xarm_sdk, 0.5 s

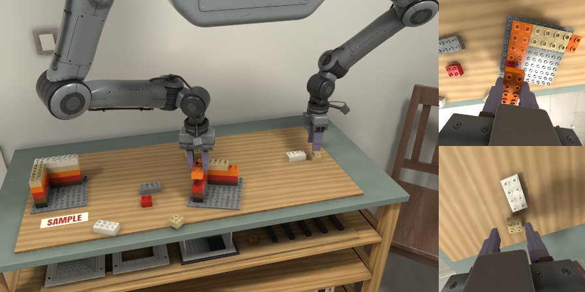R 239 -353 78, 0 0 -100, 98 -20 0, 46. L 132 80 126, 0 0 -100, -38 -92 0, 31. Base. Camera -861 287 787, 83 -23 -50, -27 -96 -1
right.set_servo_cartesian([238.8, -352.7, 78.2, -179.8, 0.2, 78.3])
right.set_gripper_position(412)
left.set_servo_cartesian([132.4, 79.6, 126.2, 179.9, 0.2, -22.4])
left.set_gripper_position(276)
base.move(0.0, 0.0, 0.0)

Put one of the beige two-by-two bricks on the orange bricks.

right.set_servo_cartesian([240.4, -365.0, 65.2, -180.2, -0.1, 78.6])
left.set_servo_cartesian([132.6, 80.1, 126.2, 179.9, 0.2, -22.3])
left.set_gripper_position(2)
